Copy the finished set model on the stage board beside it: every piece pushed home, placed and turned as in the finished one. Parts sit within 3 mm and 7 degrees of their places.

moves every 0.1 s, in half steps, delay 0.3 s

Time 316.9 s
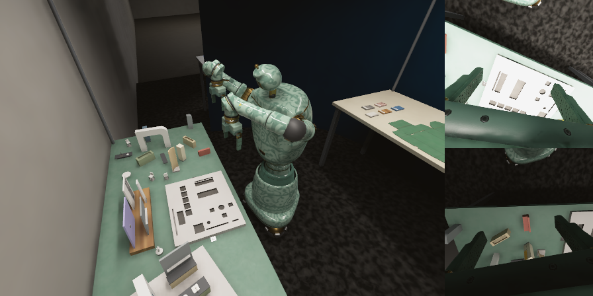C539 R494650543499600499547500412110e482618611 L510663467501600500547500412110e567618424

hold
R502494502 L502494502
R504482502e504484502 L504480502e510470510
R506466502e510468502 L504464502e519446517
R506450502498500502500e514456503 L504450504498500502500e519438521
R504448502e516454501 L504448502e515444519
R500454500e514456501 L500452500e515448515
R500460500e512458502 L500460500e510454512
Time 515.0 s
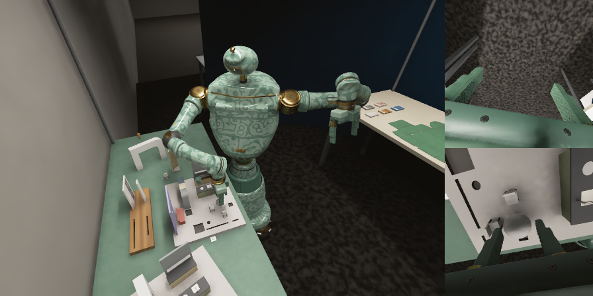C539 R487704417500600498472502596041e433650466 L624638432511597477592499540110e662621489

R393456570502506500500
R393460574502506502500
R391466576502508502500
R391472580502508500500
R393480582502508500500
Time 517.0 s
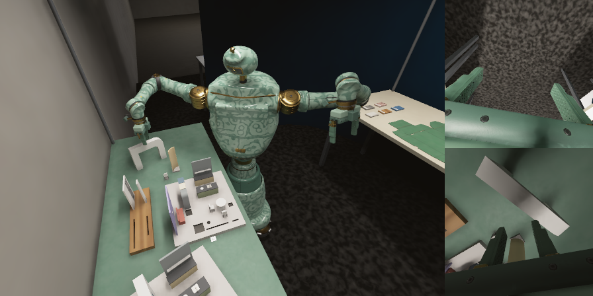C539 R383680509500600499507501600041e406619578 L624638432511597477592499540110e662621489

R432540609500510500500
R434550609500508502500e523514525
R438556608502508502500e517522519
R442556606502508502500e508524512
R442556608500508502500e504526508
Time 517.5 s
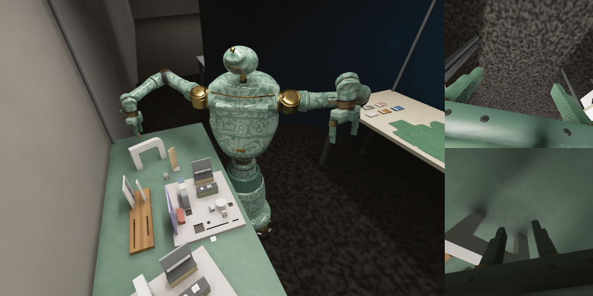C539 R365688539500600499515501599041e415618589 L624638432511597477592499540110e662621489

R446556608500506502500e494530500
R450554606502504502500e490532494
R456550596502504502500e484534489
R465540573e483530487
R474530555502502502500e488526488
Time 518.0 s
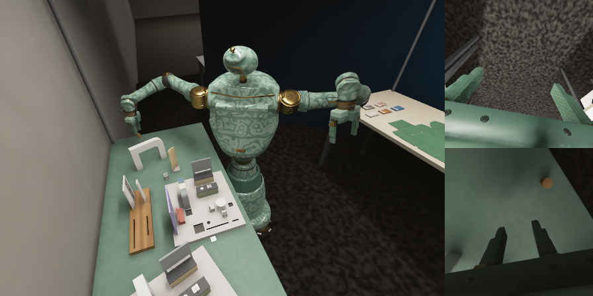C539 R351703568500600499521501598041e416626590 L624638432511597477592499540110e662621489

R483522531
R491516514
R496508506
hold
hold
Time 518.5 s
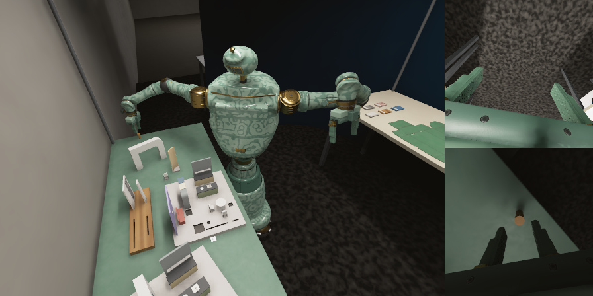C539 R345711582500600499523501597041e413632588 L624638432511597477592499540110e662621489

hold
R498520498
R498540498
R498544498
R500538500
R502526500
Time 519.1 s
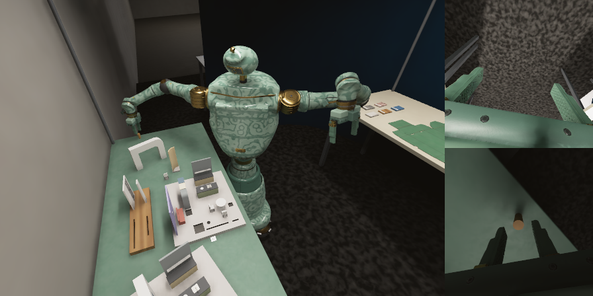C539 R345716581499600500523500597041e412635587 L624638432511597477592499540110e662621489

R500516500
hold
hold
hold
R500500500500500500460
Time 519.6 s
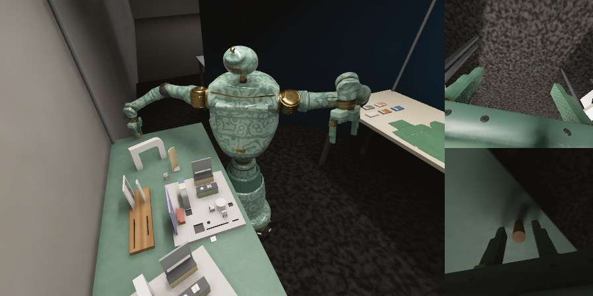C539 R344722581499600500523501597041e411638585 L624638432511597477592499540110e662621489

R500500500
hold
hold
hold
hold
R504482496
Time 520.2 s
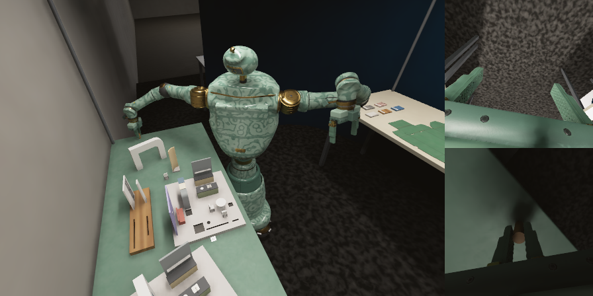C539 R344722581499600500523501597017e411638585 L624638432511597477592499540110e662621489

R509464486
R521448463e515466521
R534440439e523460525
R545434418e523454523
R554432402e521454517
R560432396e514456509
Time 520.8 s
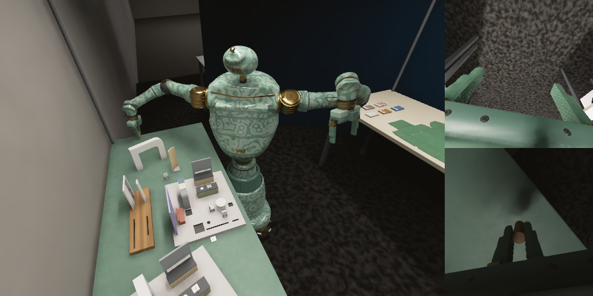C539 R348712574499600500523500597017e415631589 L624638432511597477592499540110e662621489

R562432396e506466502
R562432394e500472496
R560434398e492478490
R562434396
R562436398
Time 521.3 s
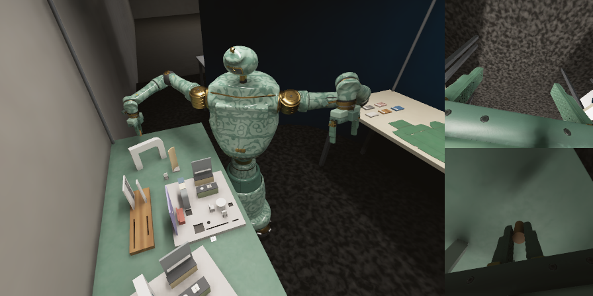C539 R365692544498600500523500597017e418620592 L624638432511597477592499540110e662621489

R566440395
R570448389e460502459
R572468387e450516446
R574488385498500498500
R578502383
